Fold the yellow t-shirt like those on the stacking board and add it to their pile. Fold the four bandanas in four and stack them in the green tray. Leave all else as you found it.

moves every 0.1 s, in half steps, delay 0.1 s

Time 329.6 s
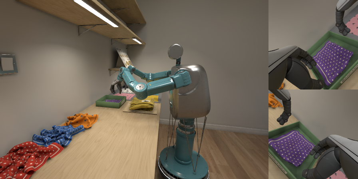C513 R468576581506599488400507504044t515517624i521577626m504576625e543553628 L459576540510599509594494465044t515482624i521424625m504423625e510555468

R524496530511502498500 L509496463491498502500t500501500
R519498525509502498500 L507498471491498502500
R512498517 L505498481e500492484
R506500510502500500500 L502498490
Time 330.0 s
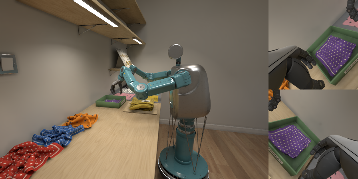C513 R472575587506600494400507506046t515516624i521577626m504577625e545553632 L461575533509600503594493467046t515483624i521423625m504423625e511555464

L501498496
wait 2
B500501500
B500505500
B500512500
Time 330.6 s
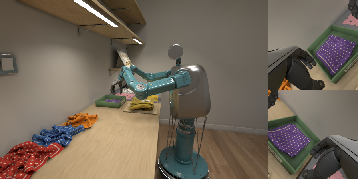C513 R473575588506600495400507506046t515516624i521577626m504577625e546553633 L461575532509600502594493467046t515483624i521423625m504423625e510554462

B500522500
B500531501
B500539501
B500546500
